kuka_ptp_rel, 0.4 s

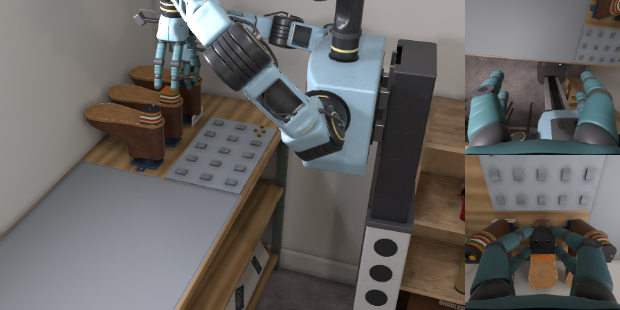R joints 69 49 -57 81 -107 104 120, 542 -325 225, 1 0 -100, 7 100 0, 28, tips 19 -22 131, 19 22 130, -19 26 131, -19 -26 131. L joints 149 33 -116 94 -42 99 -37, 404 139 484, 0 0 -100, 0 -100 0, 112, tips 19 66 131, 19 -66 131, -19 -66 131, -19 66 131. Torso joints 713. Base. Camera -43 1357 1088, 21 -82 -54, -97 -26 2

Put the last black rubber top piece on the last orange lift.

R: PTP_REL {A1 5.02, A2 -8.78, A3 -2.07, A4 -16.65, A5 -3.55, A6 -1.28, A7 -6.54}
R: GRIP(13.6)
